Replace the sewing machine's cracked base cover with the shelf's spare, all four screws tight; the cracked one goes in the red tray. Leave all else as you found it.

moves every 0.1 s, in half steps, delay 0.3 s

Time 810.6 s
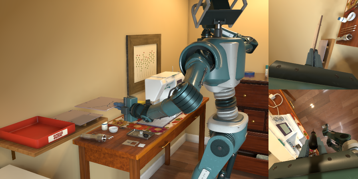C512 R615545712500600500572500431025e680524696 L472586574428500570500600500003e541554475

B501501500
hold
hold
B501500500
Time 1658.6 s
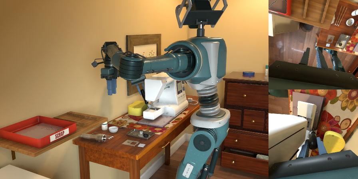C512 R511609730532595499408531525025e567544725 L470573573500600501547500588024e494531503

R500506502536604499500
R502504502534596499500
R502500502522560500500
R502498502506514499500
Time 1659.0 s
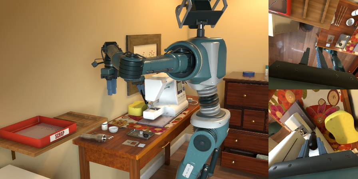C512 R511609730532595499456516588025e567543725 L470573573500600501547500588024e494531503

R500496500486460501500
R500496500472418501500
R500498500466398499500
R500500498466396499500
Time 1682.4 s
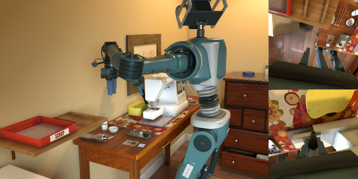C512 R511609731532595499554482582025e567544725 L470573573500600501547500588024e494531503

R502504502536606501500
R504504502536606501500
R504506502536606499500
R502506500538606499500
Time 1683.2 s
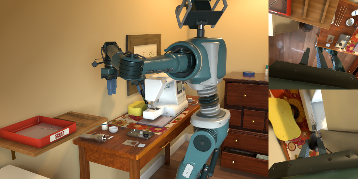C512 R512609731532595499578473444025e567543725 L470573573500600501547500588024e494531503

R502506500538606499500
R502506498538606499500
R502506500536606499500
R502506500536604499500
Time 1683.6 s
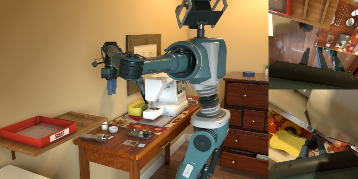C512 R512609730532595499505498400025e568543726 L470573573500600501547500588024e494531503

R502506500536604499500
R502506500538606499500
R502506500538606499500
R500506500536606499500
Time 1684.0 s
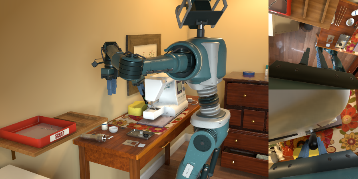C512 R512609730532595499434522428025e568544725 L470573573500600501547500588024e494531503

R500506500536606499500
R500506500536606499500
R502506500536604499500e504494502
R502506502536604499500
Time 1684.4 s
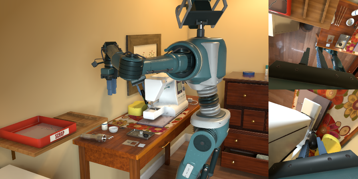C512 R511609730532595499405532493025e567544725 L470573573500600501547500588024e494531503

R500506502536606499500
R500506502538606499500
R502506502536598499500
R502502502522562500500
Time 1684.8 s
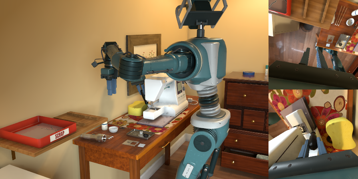C512 R511609730532595499439522576025e567544725 L470573573500600501547500588024e494531503

R502498502506516501500
R502496502486462501500
R500498500472420501500
R500498500466400499500
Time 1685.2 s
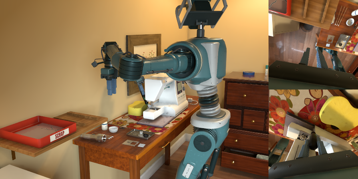C512 R511609730532595499479507598025e567544725 L470573573500600501547500588024e494531503

R500498498466396499500
R502498498466396501500
R502498500464396501500
R502500502464396501500
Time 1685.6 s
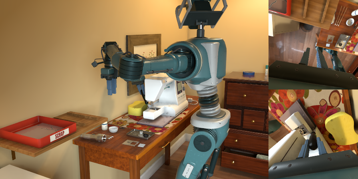C512 R511609730532595499423527558025e567544725 L470573573500600501547500588024e494531503

R500500500464396501500
R500500500466396501500
R502498500466396501500
R502498502464396501500
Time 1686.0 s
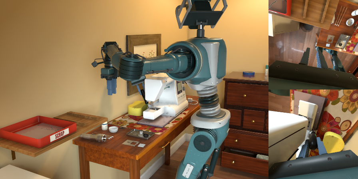C512 R512609730532595499407531479025e568544726 L470573573500600501547500588024e494531503

R500500502464396501500
R500500502464396501500
R500500502466396499500
R500500502466396499500
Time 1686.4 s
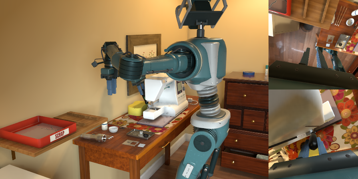C512 R512609730532595499443518419025e568543726 L470573573500600501547500588024e494531503

R498500502464396501500
R498500502464396501500
R500500502464396501500
R500500500464396501500
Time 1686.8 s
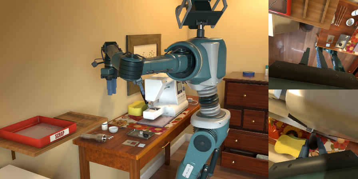C512 R512609731532595499527490404025e568543726 L470573573500600501547500588024e494531503

R498500500464396501500
R498500500466396501500
R498500500466396501500
R498500500464396499500
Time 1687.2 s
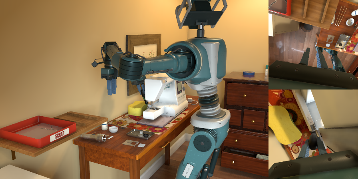C512 R512609731532595499586471457025e568543726 L470573573500600501547500588024e494531503

R498500498464396499500
R498500498464396501500
R500498498464396501500
R500498500464396501500
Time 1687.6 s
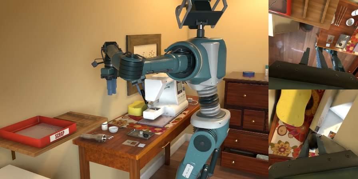C512 R511609731532595499588470537025e567543725 L470573573500600501547500588024e494531503

R500500500466402501500
R500504500480440500500
R502508498494478499500
R502506498498496500500
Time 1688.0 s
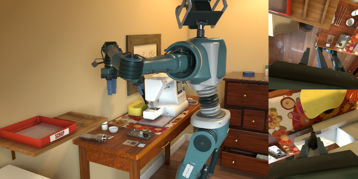C512 R511609731532595499535489593025e567543725 L470573573500600501547500588024e494531503

hold
hold
hold
R500506502516544501500e500496500
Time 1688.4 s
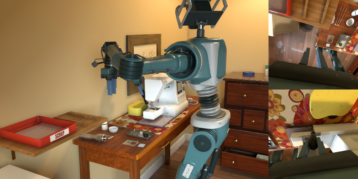C512 R511609730532595500526492596025e567544725 L470573573500600501547500588024e494531503

R500506502530588499500
R502506502536604501500
R502504502536606501500
R502504504536606501500
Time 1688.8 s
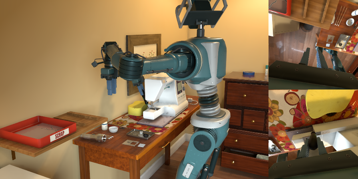C512 R511610731532595499554482582025e566543725 L470573573500600501547500588024e494531503

R502504502536606501500
R504504502536606501500
R504504502536606501500
R502504500536606499500
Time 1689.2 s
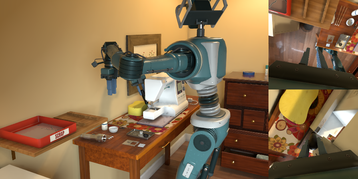C512 R511609731532595499594468514025e567543725 L470573573500600501547500588024e494531503

R502506500538606499500
R502506500538604499500
R504506500536604501500
R504506500536606501500e502498504
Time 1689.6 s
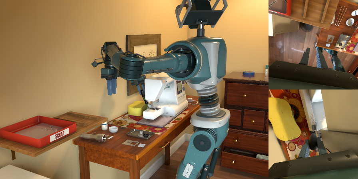C512 R512609731532595499579473444025e567544725 L470573573500600501547500588024e494531503

R502506500536606499500
R502506500536606499500
R502506498538606499500
R502506498538604499500
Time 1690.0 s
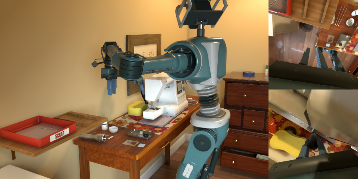C512 R512609731532595499504497400025e568543726 L470573573500600501547500588024e494531503

R502506500536604499500
R500506500536606499500
R500506500536606499500
R500506500538606499500
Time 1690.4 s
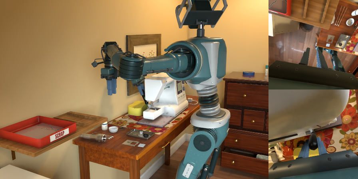C512 R512609730532595499434522429025e568544726 L470573573500600501547500588024e494531503

R502506500538606501500
R502506500536604501500
R500506502536604499500
R500506502536606499500
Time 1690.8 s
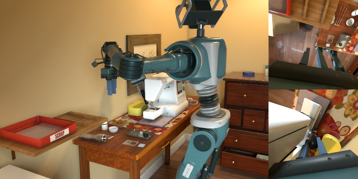C512 R512609730532595499405532504025e568544725 L470573573500600501547500588024e494531503

R500506502536606499500e500498500
R500506502536604499500
R500506502534598499500
R502502502522562500500
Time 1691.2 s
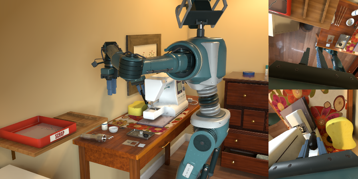C512 R511610730532595499439521576025e567544725 L470573573500600501547500588024e494531503

R502498502506516501500
R502496500488460501500
R500498500472418501500
R500498500466400499500
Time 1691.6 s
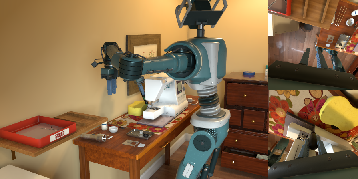C512 R511609730532595499479508597025e567544725 L470573573500600501547500588024e494531503

R502498498466396501500
R502498498466396501500
R502500500464396501500
R500500500466396501500
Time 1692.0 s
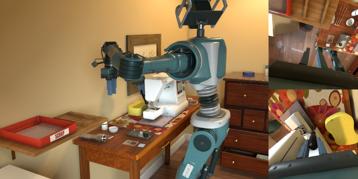C512 R511609730532595499423526558025e568544725 L470573573500600501547500588024e494531503

R500498500466396501500
R500498502464396501500
R502500502464396499500
R502500500466396501500
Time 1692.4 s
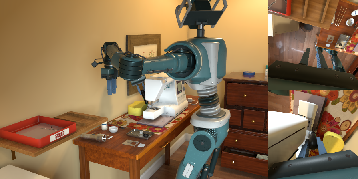C512 R512609730532595500407531479025e568544726 L470573573500600501547500588024e494531503

R500500502466396501500
R500498502464396499500
R500500502464396499500
R500500502466396501500
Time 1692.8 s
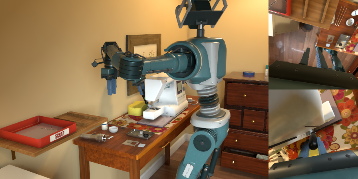C512 R512609730531595500444518419025e568544726 L470573573500600501547500588024e494531503

R500500502464396501500
R498500502464396501500
R498500502466396501500
R498500500466396501500
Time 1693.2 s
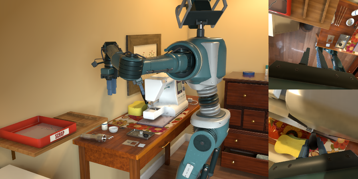C512 R512609731532595499518493402025e568544726 L470573573500600501547500588024e494531503

R498500500464396501500
R498500500464396499500
R498500500464396499500
R498500500464396501500
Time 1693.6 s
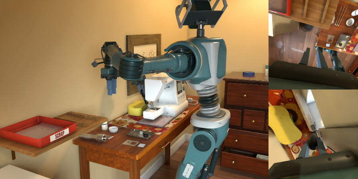C512 R512609731532595499586471457025e568544726 L470573573500600501547500588024e494531503

R500498500464396501500
R500498498464396501500
R498500498464396501500
R498500498464396501500
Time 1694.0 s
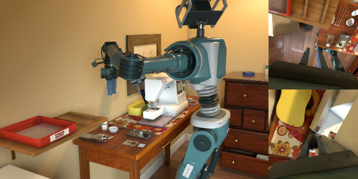C512 R511609731532595499591470528025e567543725 L470573573500600501547500588024e494531503

R500502498466402501500
R502504500480440500500
R502506500494478501500
R502506500
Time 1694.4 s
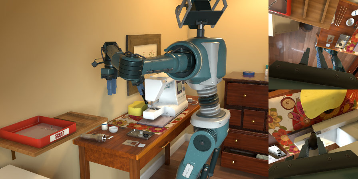C512 R511609730532595499535489593025e567543725 L470573573500600501547500588024e494531503

R502504500500500500500
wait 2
R500506502514544501500
R500506502530588499500e500494500
R500506502536604499500
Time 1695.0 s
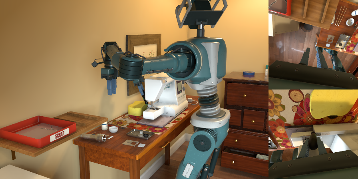C512 R511610730532595500526492596025e567544725 L470573573500600501547500588024e494531503

R502506502536606501500
R504504502536606501500
R504504502536606501500
R502504502536606499500
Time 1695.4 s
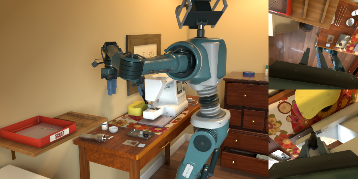C512 R511610731532595499568477569025e566543725 L470573573500600501547500588024e494531503

R502504502536606499500
R502504500538606499500
R504504500538606501500
R504504500536604501500
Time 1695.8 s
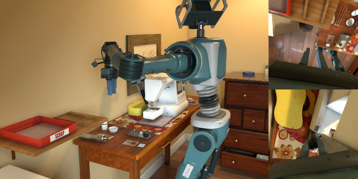C512 R511609731532595499593468483025e567543725 L470573573500600501547500588024e494531503

R502504500536604499500
R502506500536604499500
R502506500536604499500
R502506500536604499500
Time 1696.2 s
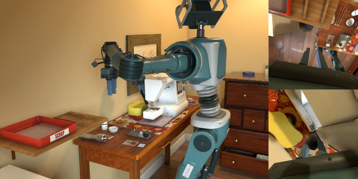C512 R512609731532595499551482416025e568543726 L470573573500600501547500588024e494531503

R502506500536604499500
R502506498538606499500
R502506498538606499500
R502506500536604499500
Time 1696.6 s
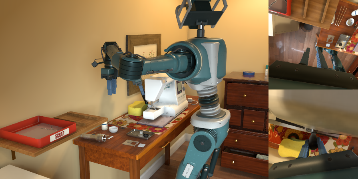C512 R512609730532595499485504401025e568544726 L470573573500600501547500588024e494531503

R500506500536604499500
R500506500536604499500
R500506500536604499500
R502506502536604501500
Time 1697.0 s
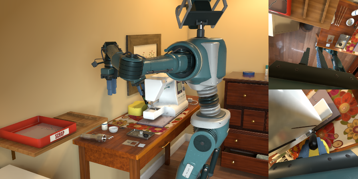C512 R512609730532595499416528454025e568544725 L470573573500600501547500588024e494531503

R500506502536604501500
R500506502536604499500e496498498
R500506502536604499500
R500506502536604499500
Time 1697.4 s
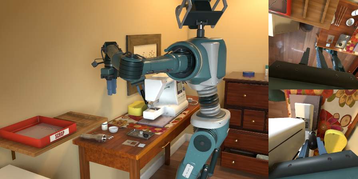C512 R511610730532595499408531525025e568545725 L470573573500600501547500588024e494531503

R502504502534598499500
R502500502522562500500
R502498502504514500500
R500496500486460499500
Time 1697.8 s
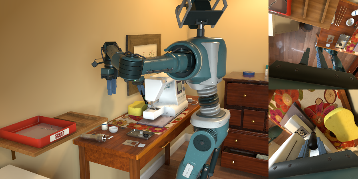C512 R511610730532595499463513592025e567545725 L470573573500600501547500588024e494531503

R500496498472418501500
R502498498466400501500
R502500500466396501500
R500500500466396501500
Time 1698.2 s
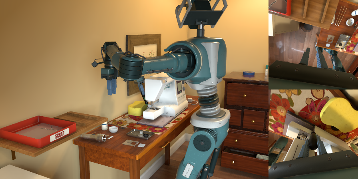C512 R511609730532595499460514590025e567544725 L470573573500600501547500588024e494531503

R500498500466396501500
R500498500464396501500
R502498500464396499500
R502500500464396501500
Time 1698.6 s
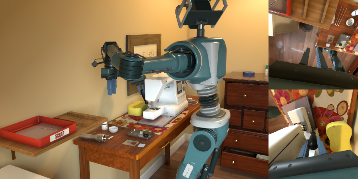C512 R512609730532595499410530530025e568544726 L470573573500600501547500588024e494531503

R500500502466396501500
R500500502466396501500
R500498500464396501500
R500498502464396501500
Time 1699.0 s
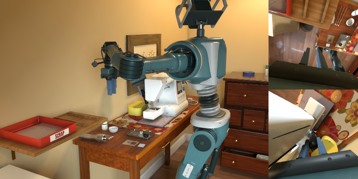C512 R512609730532595499418527450025e568544726 L470573573500600501547500588024e494531503

R500500502464396501500
R500500502464396501500
R500500500466396501500
R500500500466396501500
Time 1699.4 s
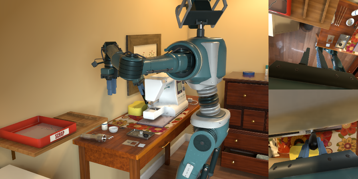C512 R512609731531595499479506402025e568544726 L470573573500600501547500588024e494531503

R500500502464396499500
R498500502464396499500
R498500500464396501500
R498500500464396501500
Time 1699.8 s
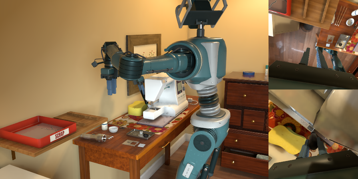C512 R512609731531595500554482418025e568544726 L470573573500600501547500588024e494531503

R498500500464396501500
R498500498464396501500
R498498498464396501500
R498498498464396501500
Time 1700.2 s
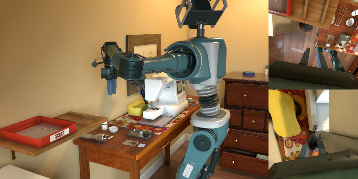C512 R512609731532595499594469487025e567544725 L470573573500600501547500588024e494531503

R498500500466396501500
R500500500466396501500
R500500498468402501500
R502504498478440500500
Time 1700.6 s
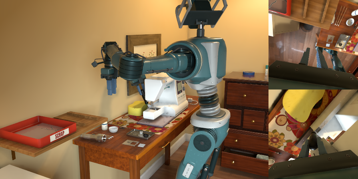C512 R511609731531595499573476564025e567543725 L470573573500600501547500588024e494531503

R502508500492478499500
hold
hold
hold
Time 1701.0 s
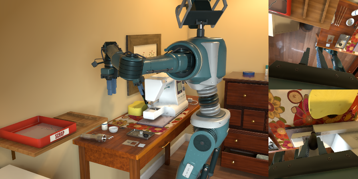C512 R511609730532595499528491596025e567544725 L470573573500600501547500588024e494531503

R502504502514546501500
R502504502530588499500
R502506502536604499500e498496500
R502504502536606499500
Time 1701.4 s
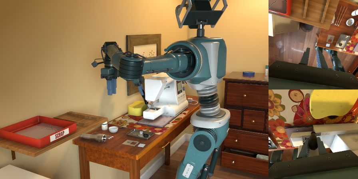C512 R511610730532595500529490595025e567544725 L470573573500600501547500588024e494531503

R502504502536606501500
R504504502536606501500
R504504502536606501500
R502506502536606499500
